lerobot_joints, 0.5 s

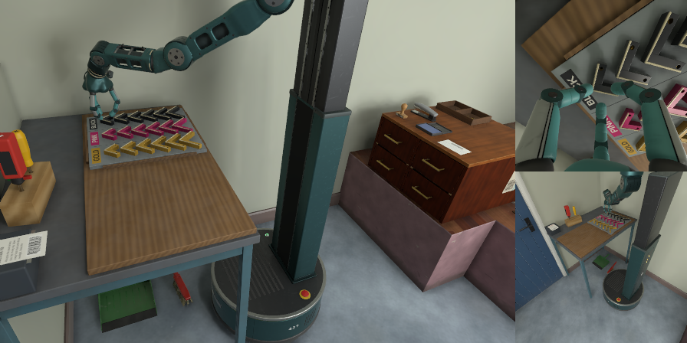R joints 33 50 42 -22 -57 -145, 574 -356 930, 0 0 -100, -48 88 0, 33, tips 0 -23 152, 23 13 152, -21 12 152. Torso joints 750. Base. Camera 559 945 1487, -37 -75 -55, -91 40 6
{"j1.pos": 32.6, "j2.pos": 49.6, "j3.pos": 41.9, "j4.pos": -21.5, "j5.pos": -56.8, "j6.pos": -145.2, "grip.pos": 22, "thumb_x.pos": 0.0, "thumb_y.pos": -23.4, "thumb_z.pos": 152.0, "index_x.pos": 23.0, "index_y.pos": 13.3, "index_z.pos": 152.4, "middle_x.pos": -20.6, "middle_y.pos": 11.9, "middle_z.pos": 152.3, "t1.pos": 749.6, "forward.pos": 0.0, "left.pos": 0.0, "turn_left.pos": 0.0}

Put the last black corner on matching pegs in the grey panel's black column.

{"j1.pos": 21.0, "j2.pos": 32.5, "j3.pos": 80.5, "j4.pos": -24.7, "j5.pos": -81.1, "j6.pos": -143.2, "grip.pos": 22, "thumb_x.pos": 0.0, "thumb_y.pos": -23.4, "thumb_z.pos": 152.1, "index_x.pos": 21.0, "index_y.pos": 12.3, "index_z.pos": 152.4, "middle_x.pos": -20.2, "middle_y.pos": 11.9, "middle_z.pos": 152.3, "t1.pos": 749.6, "forward.pos": 0.0, "left.pos": 0.0, "turn_left.pos": 0.0}
